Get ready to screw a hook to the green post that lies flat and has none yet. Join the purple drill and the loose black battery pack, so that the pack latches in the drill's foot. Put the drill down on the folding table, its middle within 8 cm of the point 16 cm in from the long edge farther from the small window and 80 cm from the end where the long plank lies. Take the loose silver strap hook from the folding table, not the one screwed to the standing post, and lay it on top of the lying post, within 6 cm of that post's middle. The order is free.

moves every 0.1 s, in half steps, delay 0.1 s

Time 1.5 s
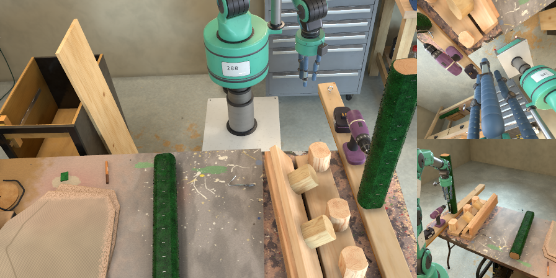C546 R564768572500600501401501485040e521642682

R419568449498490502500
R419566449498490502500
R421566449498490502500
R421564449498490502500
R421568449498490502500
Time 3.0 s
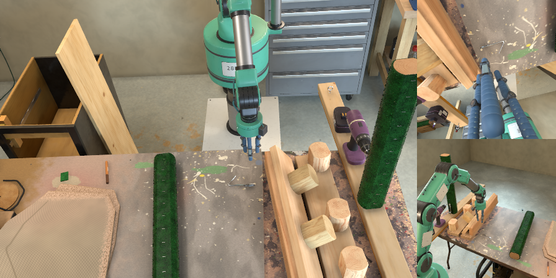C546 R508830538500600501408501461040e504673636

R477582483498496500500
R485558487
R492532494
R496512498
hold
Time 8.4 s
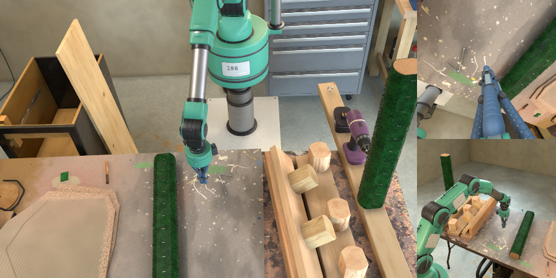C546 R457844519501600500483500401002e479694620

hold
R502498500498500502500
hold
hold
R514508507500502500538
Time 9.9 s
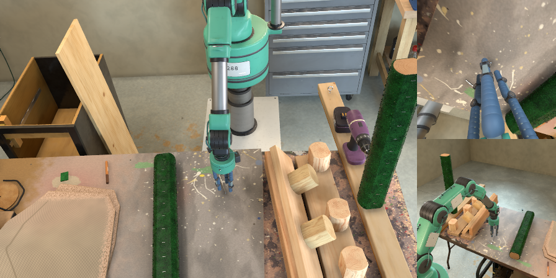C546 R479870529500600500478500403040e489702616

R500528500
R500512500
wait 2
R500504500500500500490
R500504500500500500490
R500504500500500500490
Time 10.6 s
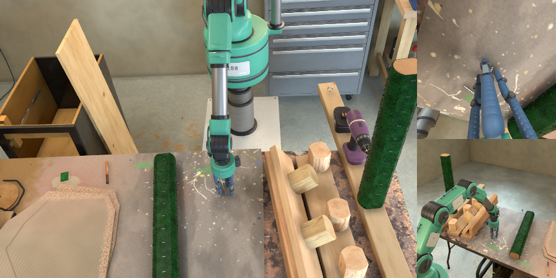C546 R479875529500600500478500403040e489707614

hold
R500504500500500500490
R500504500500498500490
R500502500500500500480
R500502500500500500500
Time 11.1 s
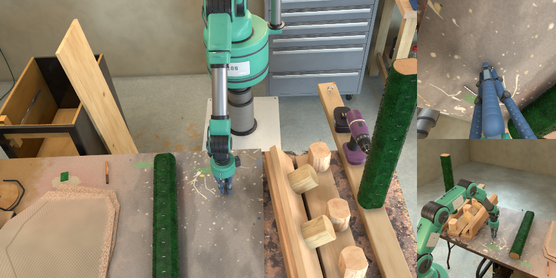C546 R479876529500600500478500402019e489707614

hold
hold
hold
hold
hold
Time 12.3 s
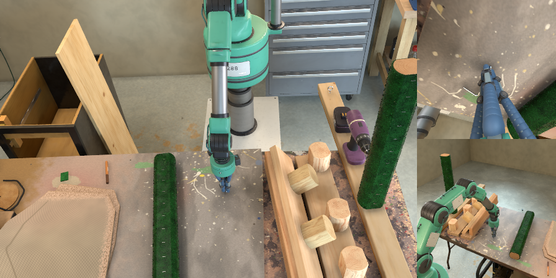C546 R479872529500600500478500402007e489704615

R500434500
R500456500
R500480502
hold
hold
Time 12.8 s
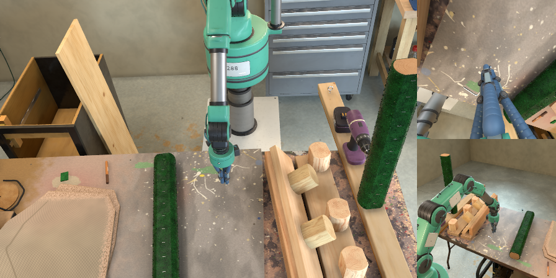C546 R479858529500600500478500402007e489695620

hold
R494494496500510500500
R486488493500522500500
R477482490500536500500
R469476490500548500500
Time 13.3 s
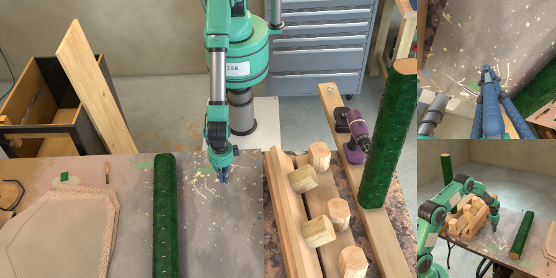C546 R478857528500600500471500404007e489695620

R465472486500556500500
R463472486500558500500
R463472486502558500500
R463472486500558500500
R463474484500558502500
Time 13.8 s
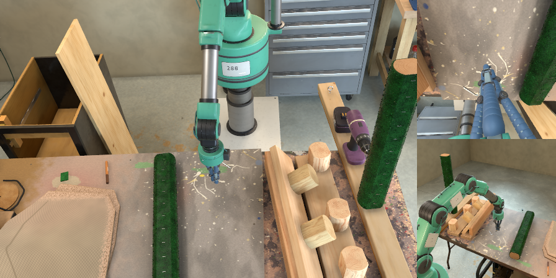C546 R469851525500600500429500430007e484693621

R465478486500558502500
R465482486500556500500
R463486486500556500500
R463490486500558500500
R463494486500558500500
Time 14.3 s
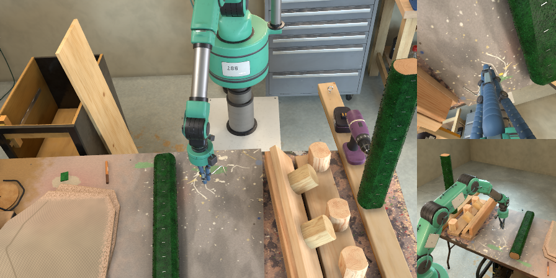C546 R459845521500600500403500475007e479694621

R463496486500558500500
R463498486500558500500
R465502486498558502500
R465500486498558502500
R465498486500558500500
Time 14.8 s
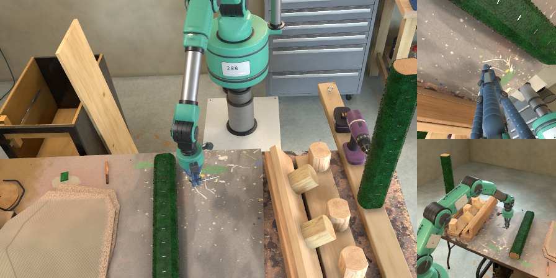C546 R450845517500600500404500529007e474697619

R463500484500558500500
R463498484500558500500
R465498486498558500500
R463500486500558500500
R463500486500558500500
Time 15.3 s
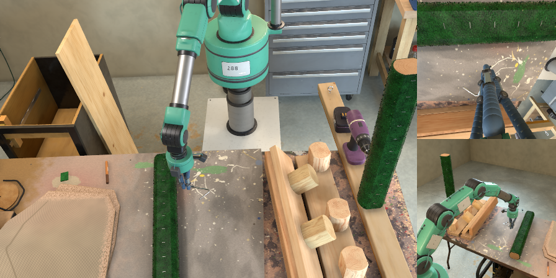C546 R440845513500600500432500574007e469701617

R463498484500558502500
R465500488500556502500
R465498486498556500500
R463500486498558500500
R461498483498558500500
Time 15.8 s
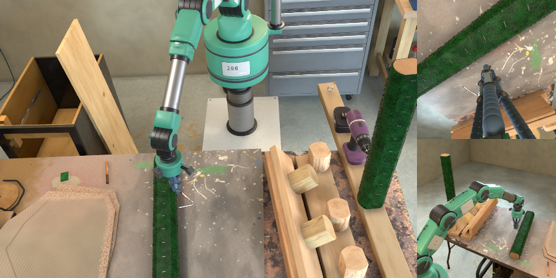C546 R431845510500600500479500598007e464706615

R463498486500558500500
R465502486500558500500
R465508486500556502500
R473530490500542502500
R482552495500526500500
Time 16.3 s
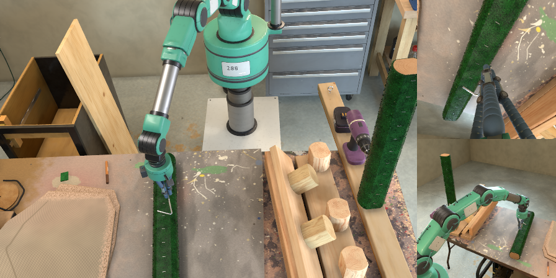C546 R421845506500600500531500595007e459713613

R492552497498514500500
R498532498
R502512500
R502506500
hold
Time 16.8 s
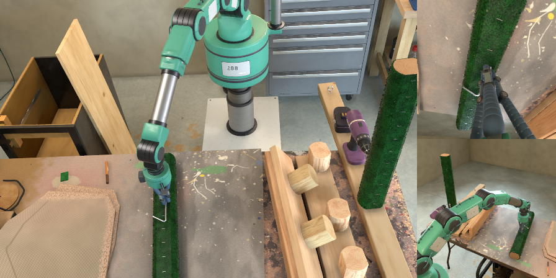C546 R418855505500600500544500590007e457720610

hold
R500500500502500500525
hold
hold
hold
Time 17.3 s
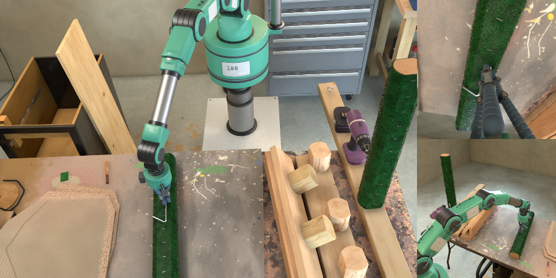C546 R418855505500600500544500590007e457720610

hold
hold
R500502500
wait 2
R500500500
hold
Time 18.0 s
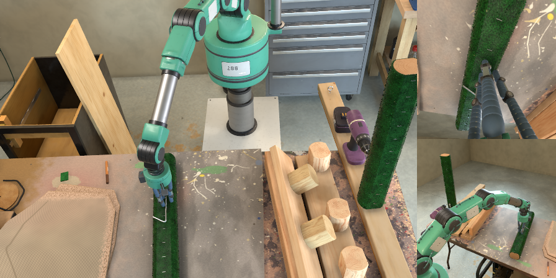C546 R418855505500600500544500590031e457720610

hold
R508482503500500500540
R516460505500500500540
R526428508500500500540
R537414510500498500540
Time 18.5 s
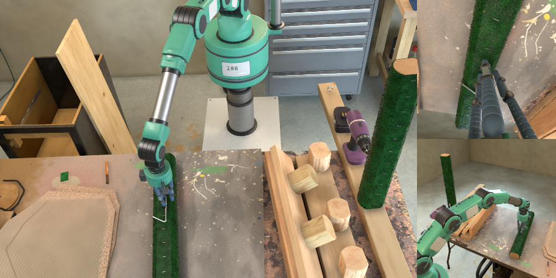C546 R420851505500600500543500590032e458717611

R551408515500496500540
R565412520502494500540
R579424523502492498540
R591438526502490498538
R598454530502486500500
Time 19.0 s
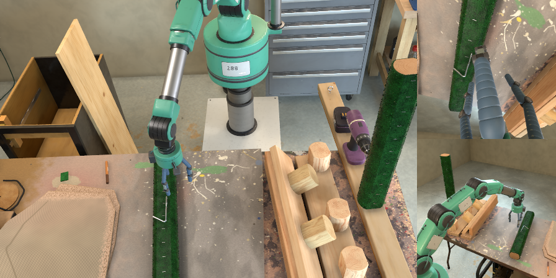C546 R435829509500600500540501592114e468697619

R602466531502484500500
R606478531502484498500
R606484531502484498500
R608488533500484498500
R608486533500484498500
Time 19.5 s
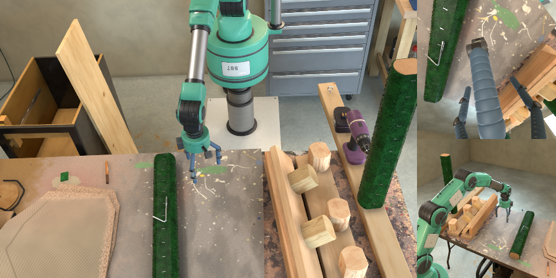C546 R462821517499600500527500596128e482683626

R608488533502484498500
R608488531502484498500
R608486531500484498500
R606486533500484498500
R606490533502482498500
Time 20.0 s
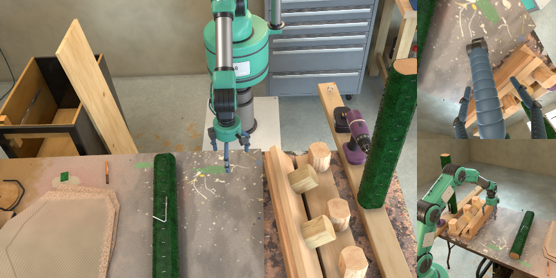C546 R490817525499600499512501599128e496674633

R606488531502482498500
R606486533500484498500
R608486531500484498500
R606488533500484498500
R608488531502484498500
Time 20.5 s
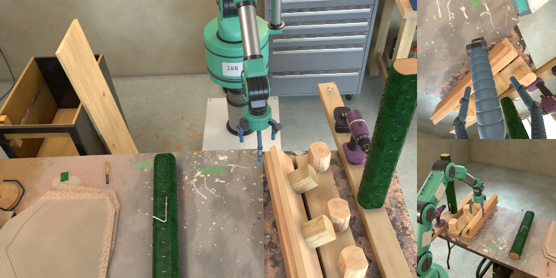C546 R519815534500600500497500600128e509669639

R608488533502484500500
R608488531500484500500
R606488533500484498500
R606486533500482498500
R606488531502482498500
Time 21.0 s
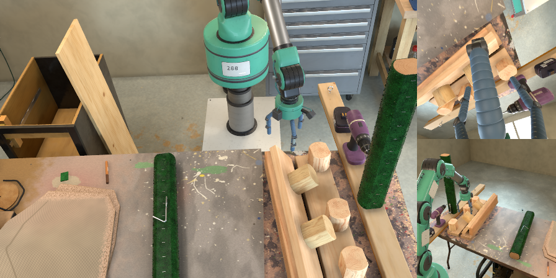C546 R547811542499600500482500598128e522666645

R608488531502484498500
R606488531500484498500
R606488533500484498500
R608486533500484498500
R606486531500484498500
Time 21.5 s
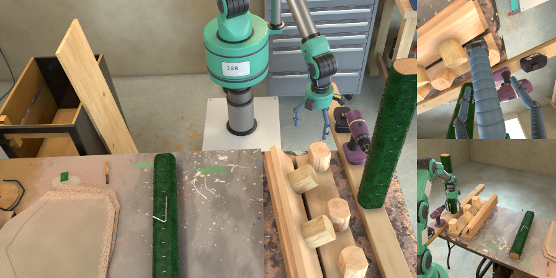C546 R576808550499600500467500594128e535665649

R606488531500484498500
R606488533500484498500
R606492533502484498500
R606498533502484498500
R597516526500488498500
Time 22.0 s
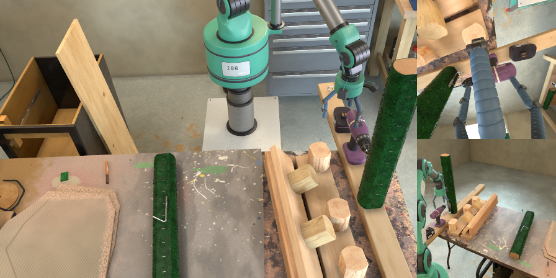C546 R604805559499600500453500588128e547667653

R581532523500492498500
R555540518
R531534510500498498500
R512516505
R502504498
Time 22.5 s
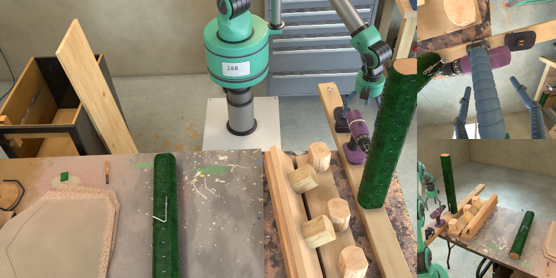C546 R623813564499600500447499585128e558673652

hold
hold
R500518502
R500540504500498500500
R500564504
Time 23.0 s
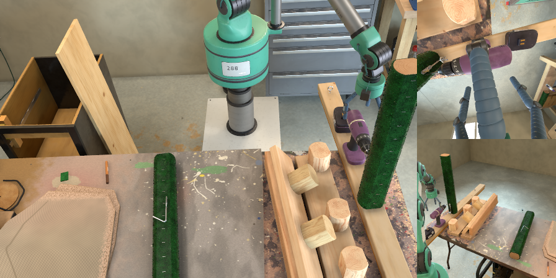C546 R623814564500600500447500585128e558674652

R500570502
R500560502
R500542500
R500522500
hold
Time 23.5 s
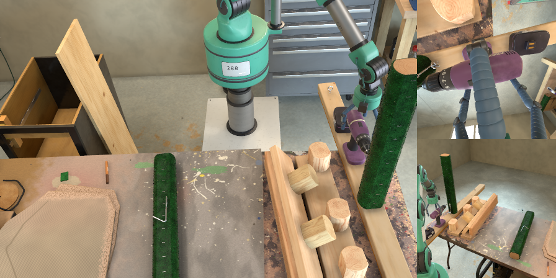C546 R623830564500600500446500584128e562681648

hold
hold
R500498500500500500460
R500498500500500500460
R500498500500500500460
hold
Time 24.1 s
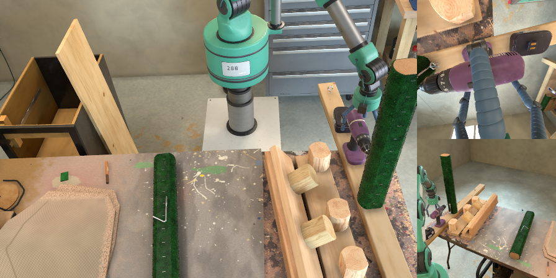C546 R623831564500600500446500584128e562682647

R500500500500500500460
R500500500500500498460
R500500500500500500490
R500500500500500500490
R500500500500500500490
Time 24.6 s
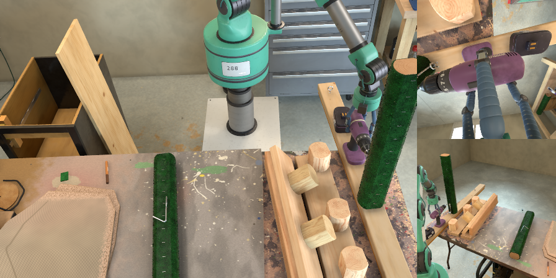C546 R623831564500600500446500584087e562682647

hold
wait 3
R500480502500494498500
R498456506500488500500
R497420508498476500500
R497396512496464500500
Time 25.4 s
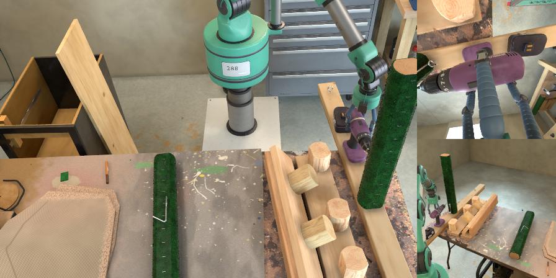C546 R623827565500600502441499581087e561680648

R497398518496450500500
R494424524496438502500
R494458528496432502500
R492480530498432500500
R492484528498434500500
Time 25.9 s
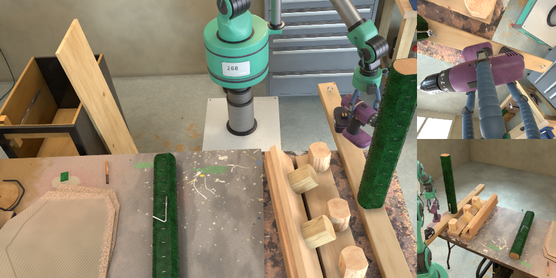C546 R621811571500600501408500539087e556669657

R492482526498434500500
R494482528498434500500
R494484528498434498500
R492486528498434498500
R492484530498434498500
